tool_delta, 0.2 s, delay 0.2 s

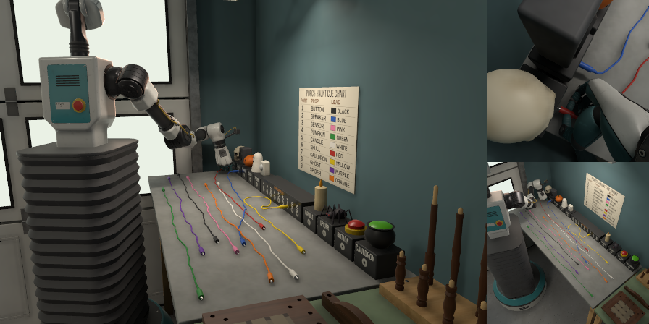R -82 406 1889, 8 79 61, 26 57 -78, 1, tips 18 35 106, 19 57 108, 7 45 63, -10 43 56, -22 41 51. Base. Camera 419, 0 19 98, 100 2 0

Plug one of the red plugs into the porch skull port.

R503500500500500500499t502508497i501493496m500500500r500500500l500500500 B500500500
